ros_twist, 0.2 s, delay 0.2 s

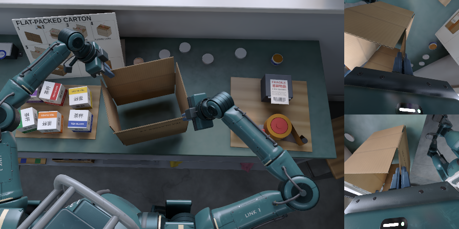R 420 -238 311, 10 42 -90, -95 -23 -22, 3. L 584 39 304, -10 -40 -91, 95 24 -20, 3. Base. Camera 124 -194 1265, 30 0 -95, 2 -100 0

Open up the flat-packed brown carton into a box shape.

right_twist: {linear: {x: -0.003, y: 0.002, z: -0.044}, angular: {x: 0.00, y: 0.00, z: 0.00}}
right_gripper: {position: 0.000}
left_twist: {linear: {x: -0.006, y: -0.006, z: -0.039}, angular: {x: 0.00, y: 0.00, z: 0.00}}
left_gripper: {position: 0.000}
cmd_vel: {linear: {x: 0.000, y: 0.000}, angular: {z: 0.00}}
